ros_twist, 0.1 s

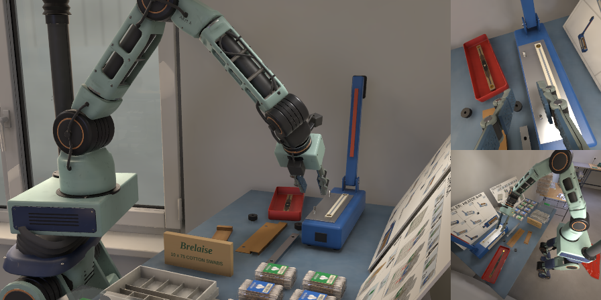R 566 92 130, 22 67 -71, 95 -31 1, 40. Base. Camera 512 -1081 463, -13 97 -20, 99 13 -1

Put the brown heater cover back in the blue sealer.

twist: {linear: {x: -0.197, y: -0.087, z: -0.002}, angular: {x: 0.00, y: 0.00, z: 0.00}}
gripper: {position: 0.040}
cmd_vel: {linear: {x: 0.000, y: 0.000}, angular: {z: 0.00}}
